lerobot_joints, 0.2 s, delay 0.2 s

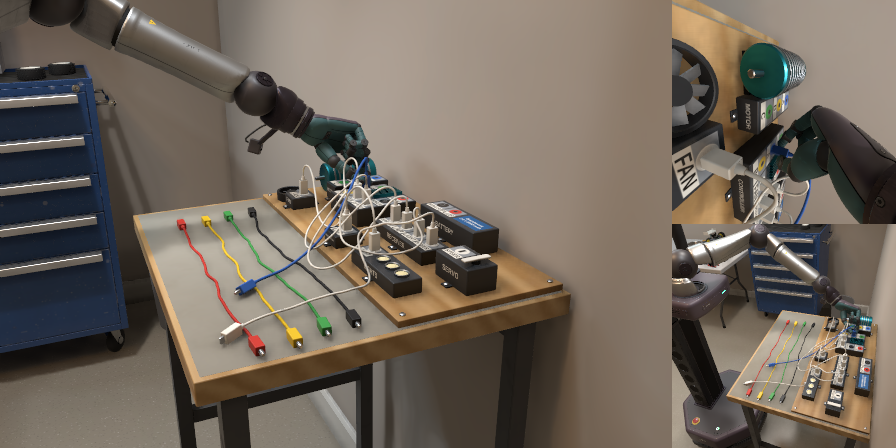R joints -54 84 -57 72 15 9 -3, 724 139 880, 30 -70 -65, 90 44 -5, 1, tips 9 38 123, 17 63 126, 7 45 63, -11 43 56, -22 42 51. Torso joints 752. Base. Camera 265 -842 1190, 36 87 -34, 92 -39 -2
{"j1.pos": -54.4, "j2.pos": 84.1, "j3.pos": -57.1, "j4.pos": 72.0, "j5.pos": 15.3, "j6.pos": 9.2, "j7.pos": -3.1, "grip.pos": 1, "thumb_x.pos": 9.4, "thumb_y.pos": 37.5, "thumb_z.pos": 123.1, "index_x.pos": 17.1, "index_y.pos": 62.7, "index_z.pos": 126.3, "middle_x.pos": 6.5, "middle_y.pos": 45.0, "middle_z.pos": 62.5, "ring_x.pos": -10.6, "ring_y.pos": 43.1, "ring_z.pos": 56.0, "little_x.pos": -21.9, "little_y.pos": 41.6, "little_z.pos": 51.0, "t1.pos": 751.6, "forward.pos": 0.0, "left.pos": 0.0, "turn_left.pos": 0.0}

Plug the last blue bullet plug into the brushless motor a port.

{"j1.pos": -54.1, "j2.pos": 83.9, "j3.pos": -56.8, "j4.pos": 71.8, "j5.pos": 15.1, "j6.pos": 9.4, "j7.pos": -3.4, "grip.pos": 10, "thumb_x.pos": 14.2, "thumb_y.pos": 29.9, "thumb_z.pos": 123.8, "index_x.pos": 16.1, "index_y.pos": 64.3, "index_z.pos": 124.9, "middle_x.pos": 6.6, "middle_y.pos": 44.5, "middle_z.pos": 69.8, "ring_x.pos": -10.5, "ring_y.pos": 40.5, "ring_z.pos": 62.8, "little_x.pos": -21.0, "little_y.pos": 39.2, "little_z.pos": 57.9, "t1.pos": 751.7, "forward.pos": 0.0, "left.pos": 0.0, "turn_left.pos": 0.0}
